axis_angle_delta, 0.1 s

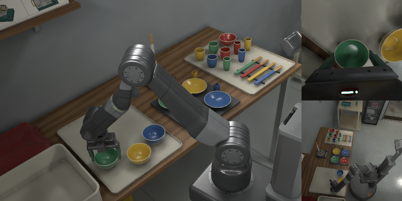R 540 194 53, 0 0 -100, -76 -64 0, 101. Base. Camera -329 764 1155, 54 -55 -63, -77 -63 -11

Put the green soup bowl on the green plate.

position: -0.1 -0.5 2.8; rotation: 0.56 -0.83 0.00 0.1; gripper: 9.2
